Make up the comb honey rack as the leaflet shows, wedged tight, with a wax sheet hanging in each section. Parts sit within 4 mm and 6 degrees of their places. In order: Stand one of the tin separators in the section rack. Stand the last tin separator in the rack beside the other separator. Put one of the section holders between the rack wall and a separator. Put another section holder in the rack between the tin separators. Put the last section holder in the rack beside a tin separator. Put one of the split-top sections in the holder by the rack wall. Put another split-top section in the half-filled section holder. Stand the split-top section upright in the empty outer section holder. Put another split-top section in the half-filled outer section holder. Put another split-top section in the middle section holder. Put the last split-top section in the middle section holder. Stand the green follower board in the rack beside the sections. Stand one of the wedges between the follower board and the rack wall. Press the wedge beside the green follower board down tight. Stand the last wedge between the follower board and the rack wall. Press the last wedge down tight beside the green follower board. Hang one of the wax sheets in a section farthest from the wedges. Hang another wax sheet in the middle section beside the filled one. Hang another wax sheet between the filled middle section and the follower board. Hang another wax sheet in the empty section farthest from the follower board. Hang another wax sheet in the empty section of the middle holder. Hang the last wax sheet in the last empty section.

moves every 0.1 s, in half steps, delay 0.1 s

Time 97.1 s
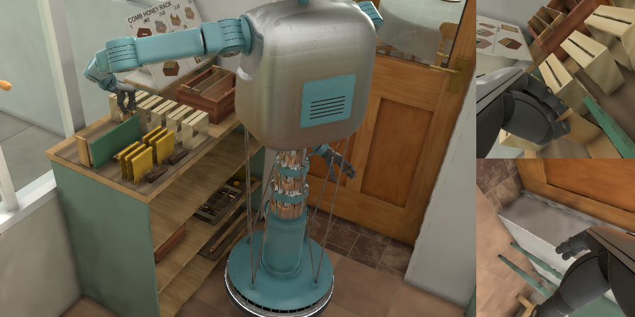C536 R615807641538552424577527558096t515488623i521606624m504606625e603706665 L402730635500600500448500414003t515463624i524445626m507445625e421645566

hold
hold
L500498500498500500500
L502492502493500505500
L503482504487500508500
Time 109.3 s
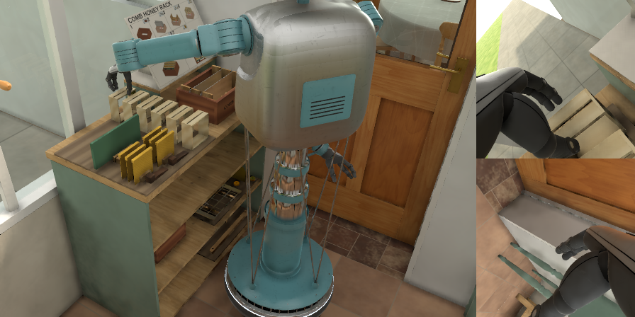C536 R615807641538552424577527558096t515488623i521606624m504606625e603706665 L390728671500600500586500449055t515488625i524418626m506418626e420655589

L502508500500500500500
hold
Lt500496500i500503500m500503500
Lt500494500i500505500m500505500
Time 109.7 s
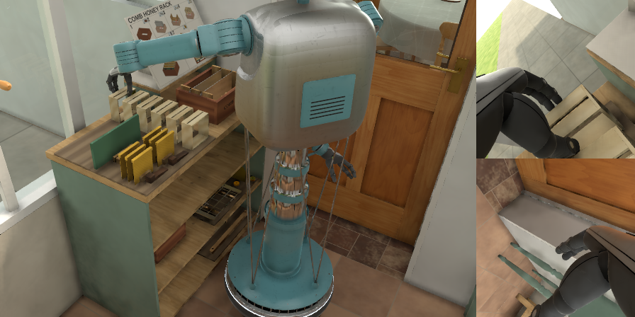C536 R615807641538552424577527558096t515488623i521606624m504606625e603706665 L390730671500600500586500449054t515488625i524418626m506418626e420656590

Lt500494500i500505500m500505500
Lt500495500i500505500m500505500
Lt500496500i500506500m500505500
Lt500500499i500501500m500501500
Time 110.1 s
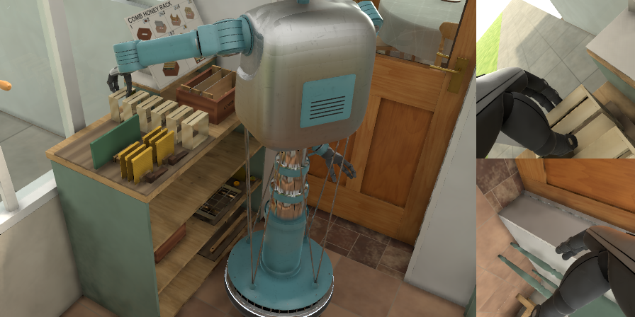C536 R615807641538552424577527558096t515488623i521606624m504606625e603706665 L390730671500600500586500449043t515483625i524424626m506424626e420656590

Lt500496499i500502499m500501499
Lt501491499i499503499m500503499
Lt501488498i499505499m500505498
hold
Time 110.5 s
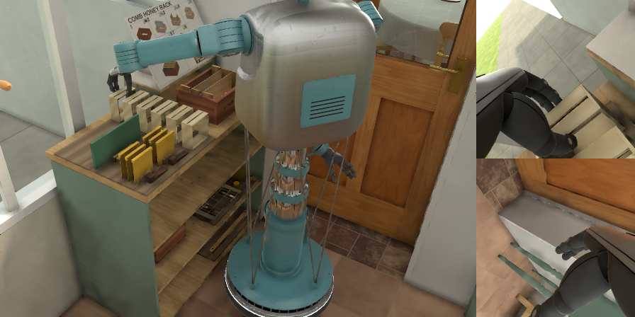C536 R615807641538552424577527558096t515488623i521606624m504606625e603706665 L390730671500600500586500449042t515482624i524425625m507425625e420656590

Li500506500m500506499
Lt500494500i500505500m500504500
L500496500t500496500i500504500m500504500
L500476500t500496500i500504500m500504500
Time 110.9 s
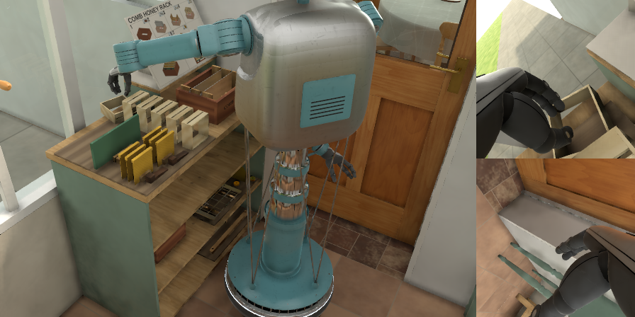C536 R615807641538552424577527558096t515488623i521606624m504606625e603706665 L390730671500600500586500449025t516471623i523431625m506431624e420656590

L500466500t499503501i501501500m500500501
L500478500t499501501i501503500m500502501
Lt499500501i500504500m500503501
Lm500504501
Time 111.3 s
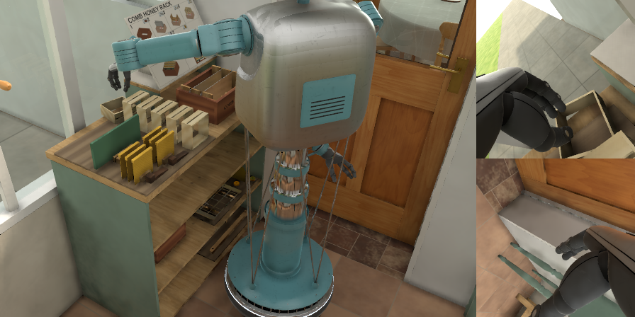C536 R615807641538552424577527558096t515488623i521606624m504606625e603706665 L390725671500600500586500448022t515471624i524435625m506434625e420654589

L500500500t500497500i500504500m500505500
Lt500497501i500504501m500505500
Lt500497500i500504500m500506499
Lt500496500i500505500m500505500
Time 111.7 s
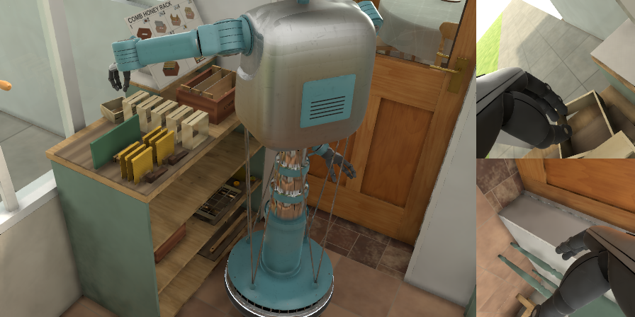C536 R615807641538552424577527558096t515488623i521606624m504606625e603706665 L390725671500600500586500449013t515468624i524440626m506440625e420654589

Lt500495500i500506500m500505500
Li500505500m500505500
Lt500496500i500506500m500505500
L502500498t500502500i500496500m500496500
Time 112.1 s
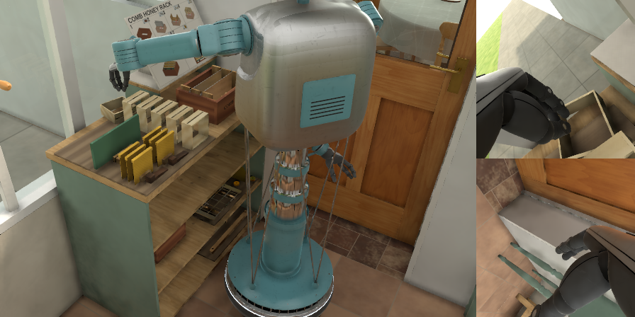C536 R615807641538552424577527558096t515488623i521606624m504606625e603706665 L390725671500600500586500449002t516463625i524446626m506446625e420654589

L515492491t500508500i500489500m500488500
L531486481t500514500i500483499m500484500
L550482469500502500500t500517500i500481500m500482500
L557484464t500518500i500482500m500482500
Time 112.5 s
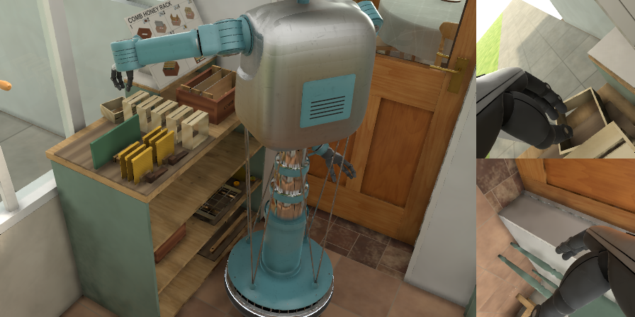C536 R615807641538552424577527558096t515488623i521606624m504606625e603706665 L395723668499600500586500448023t516472625i524434625m507434625e420653586

L552494469t500513500i500487500
L537504478500500498500
L520506489
hold
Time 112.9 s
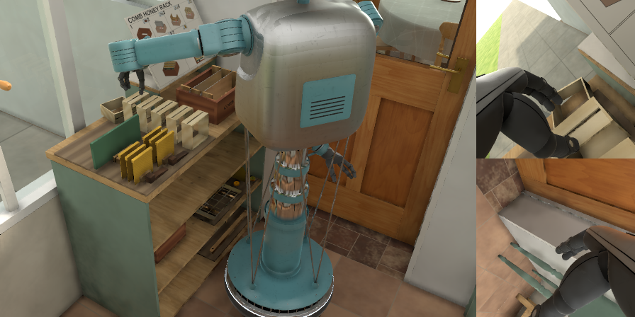C536 R615807641538552424577527558096t515488623i521606624m504606625e603706665 L404722662500600500585500448054t515487625i524418626m507418625e419651580

hold
hold
hold
L500514500
L500530500
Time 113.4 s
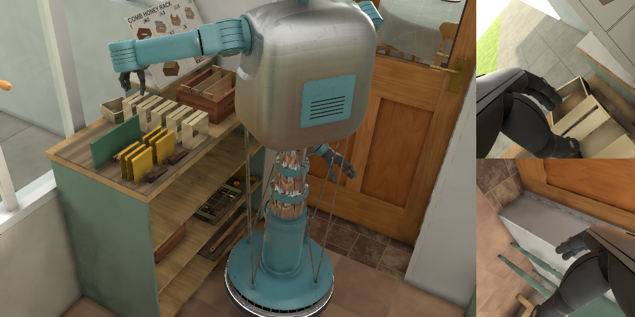C536 R615807641538552424577527558096t515488623i521606624m504606625e603706665 L405723662500600500585500448054t515488625i524418625m507418625e419651579

L502536498
L500532498
L500520500
hold
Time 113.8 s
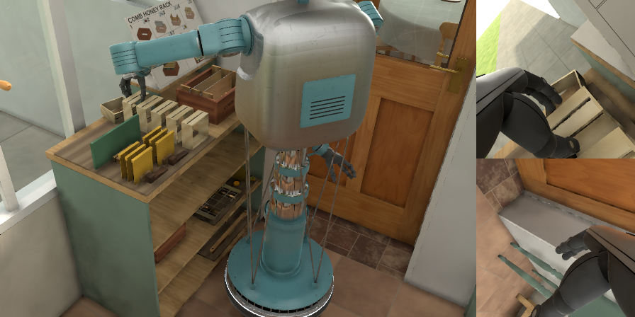C536 R615807641538552424577527558096t515488623i521606624m504606625e603706665 L405730662500600500585500448055t515488625i524418625m507418625e420653581

hold
Lt500495500i500503500m500503500
Lt500493500i500505500m500505500
Li500505500m500505500
Lt500495500i500505500m500505500
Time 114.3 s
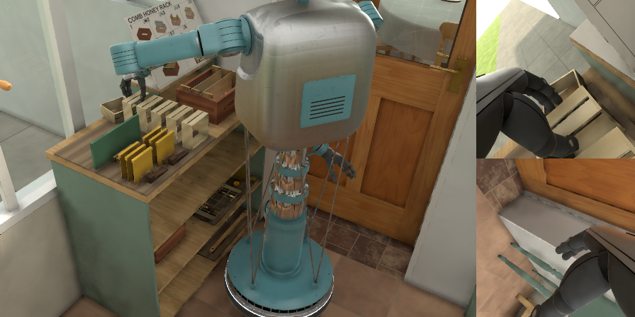C536 R615807641538552424577527558096t515488623i521606624m504606625e603706665 L405730662500600500585500448048t516484625i524421625m507421625e420654581

Lt500501500i500505500m500505500
Lt500500499i500501500m500501500
Lt500494499i499501500m500501500
Lt500488498i499502499m500502499
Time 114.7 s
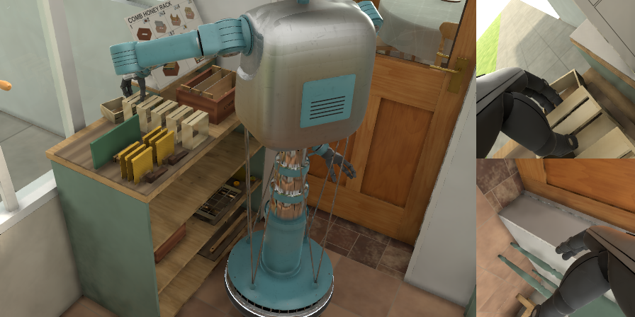C536 R615807641538552424577527558096t515488623i521606624m504606625e603706665 L405730662500600500585500448044t515484625i524425626m507425626e420654581

Lt500488498i499504499m500504498
Li500505499
Lt501490499i500506500m500506499
hold
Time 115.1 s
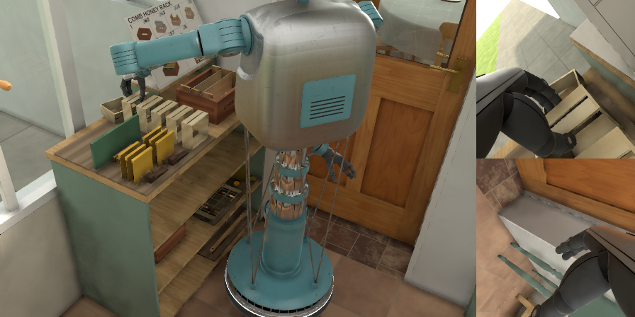C536 R615807641538552424577527558096t515488623i521606624m504606625e603706665 L405730662500600500585500448042t515481624i524424625m507424625e420654581

L500496500
L502478500
L502452500
L502426500
